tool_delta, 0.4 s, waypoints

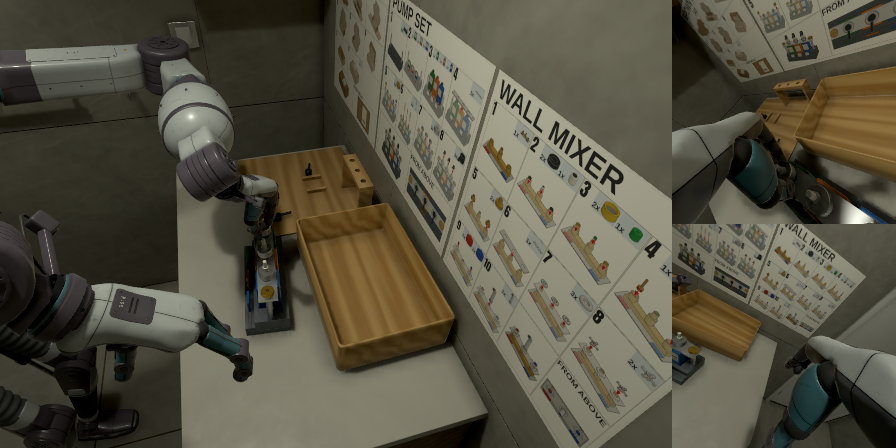R -183 501 263, 1 100 0, 99 -1 12, 119, tips 21 -14 152, 30 130 154, 6 130 154. L -153 675 700, -1 100 -1, -38 -1 -92, 12, tips 20 -36 153, 23 -84 154, 9 -54 83. Camera 1711, 2 69 72, 100 -2 0

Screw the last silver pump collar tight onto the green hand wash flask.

R500500500t500500500i500500500m500500500 L499498498500500593488t502490497i501509498m500499496
